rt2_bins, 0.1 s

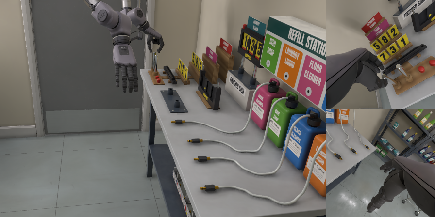R 616 91 984, 0 0 -100, 100 0 0, 96, tips 15 -12 123, 26 105 124, 5 106 125, -16 106 122, -40 102 103. L -27 405 900, -2 5 -100, -14 -99 -5, 27, tips 15 -25 124, 22 -68 125, 5 -68 125, -11 -40 67, -27 -38 59. Base. Camera 1719 -194 1453, -83 32 -45, 33 94 6

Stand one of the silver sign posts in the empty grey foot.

0 128 128 128 128 128 128 0 128 128 128 128 128 128 128 128 128 128 128 128 128 128 128 127 128 117 128 128 128 183 128 128 128 128 128 128 128 128 128 128 128 128 128 128 128 128 128 128
